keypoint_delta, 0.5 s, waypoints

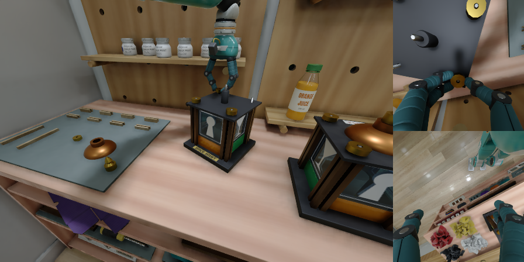R 345 -68 -206, 0 100 0, -71 0 71, 126, tips 0 -75 146, 12 74 147, -12 74 147. L 78 134 491, 0 100 0, -84 0 55, 18, tips 0 19 145, 12 -17 147, -12 -15 146. Base. Head 45 32. Camera 319, 0 53 85, 100 0 0

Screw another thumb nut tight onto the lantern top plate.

R499499501501501499501501499 L500500500517500519481500480t500502500i500497500m500498500 B500501500 E499500
